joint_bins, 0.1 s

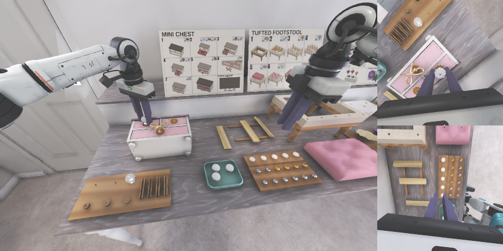R joints 103 56 -83 94 -82 107 -50, 471 -320 213, 1 0 -100, -100 0 -1, 17. L joints 97 28 -88 69 -86 97 -167, 568 185 149, 0 0 -100, 47 88 0, 35. Torso joints 293. Base. Head 0 42. Camera 154 0 489, 74 0 -67, 0 -100 0

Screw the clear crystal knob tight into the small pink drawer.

128 128 128 128 128 128 128 35 128 128 128 128 128 128 128 99 128 128 128 128 128 128
